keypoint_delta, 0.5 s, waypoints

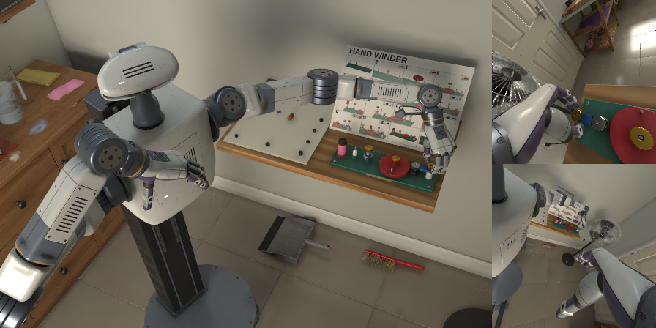R -218 729 677, -1 100 1, 83 0 56, 96, tips 15 -12 123, 21 106 124, 4 106 125, -13 107 122, -28 104 102. L 484 1119 1085, 0 100 1, -27 -1 96, 32, tips 15 -24 124, 24 -70 125, 6 -70 126, -10 -41 62, -22 -39 57. Base. Camera 1186, -6 70 71, 100 9 0

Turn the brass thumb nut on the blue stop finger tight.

R499500501500499500500499500 L498499500466500478534499520t500500500i500500500m500500500r500500504l500500503
